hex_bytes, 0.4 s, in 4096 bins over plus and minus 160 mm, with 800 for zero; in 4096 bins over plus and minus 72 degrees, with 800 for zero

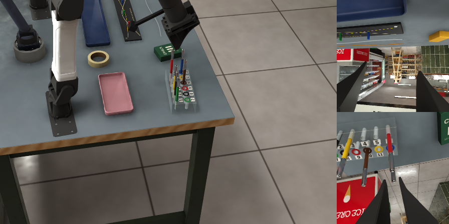R 64 873 1190, 42 90 10, -22 0 97, 19. L -233 924 1695, 85 53 2, 8 -17 98, 75. Camera 1025, 3 70 72, 100 -5 0

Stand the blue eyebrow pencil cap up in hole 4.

7CE81C8B97FC8097F3BF77FF7FF801800800800000
